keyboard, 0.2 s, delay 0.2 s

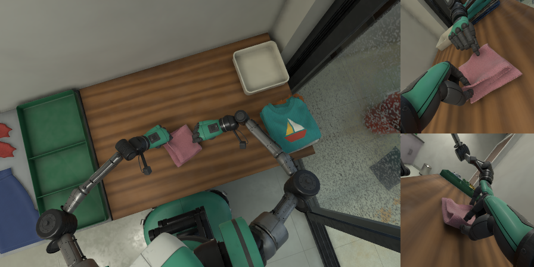R -16 1129 158, -53 83 -18, -79 -56 -25, 1, tips 17 33 124, 16 54 125, 7 45 63, -10 43 56, -22 42 51. L -138 1131 159, 14 99 8, -83 16 -53, 0, tips 16 -39 123, 16 -54 124, 7 -45 63, -10 -43 56, -22 -42 51. Base. Camera 1164, 0 99 17, 100 0 0

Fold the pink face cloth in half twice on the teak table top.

R> x1
